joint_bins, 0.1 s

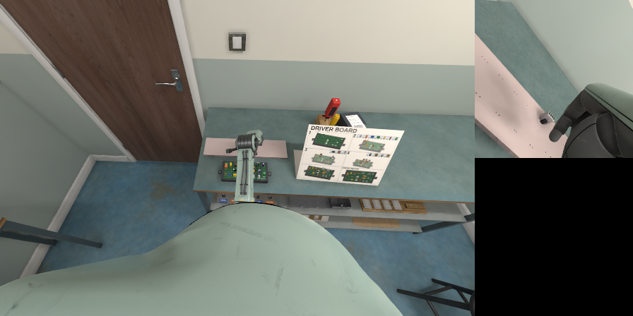R joints -10 13 92 -17 -65 -3, 681 54 90, 9 -29 -95, 99 15 5, 16, tips 20 31 148, 20 81 150, 8 52 88, -13 49 79. Torso joints 752. Base. Camera 99 16 899, 52 12 -84, 23 -97 0

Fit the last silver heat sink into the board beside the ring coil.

127 140 108 120 134 131 39 128 128 128 128 128 128 128 128 128 128 128 128 128 128 128 128
